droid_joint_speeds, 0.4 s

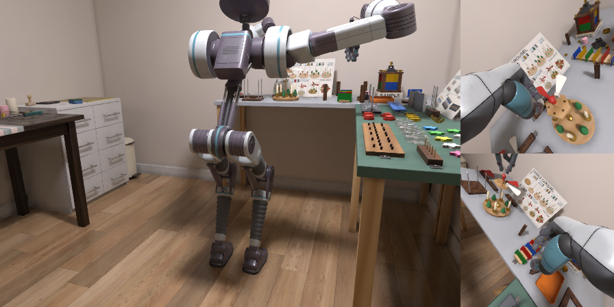R joints 83 107 -31 115 114 -64 -10, 553 -519 1058, 0 0 -100, 91 42 0, 24, tips 21 36 153, 34 80 154, 9 80 154. L joints 120 23 -60 108 60 -93 48, 735 -88 1051, 6 -2 -100, -89 44 -6, 0, tips 22 -43 153, 25 -70 155, 9 -56 78. Torso joints 279. Base. Camera -1492 -495 1032, 91 32 -26, 33 -94 -2

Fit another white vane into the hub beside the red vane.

[0.00, 0.00, 0.00, 0.00, 0.00, 0.00, 0.00, 0.79, 0.000, 0.000, 0.000, 0.000, 0.000, 0.000, 0.000, 0.000, 0.000, -0.03, 0.00, -0.02, 0.02, -0.04, 0.01, 0.03, 1.00, 0.000, 0.000, 0.000, 0.000, 0.000, 0.000, 0.000, 0.000, 0.000, 0.000, 0.000, 0.000, 0.000]
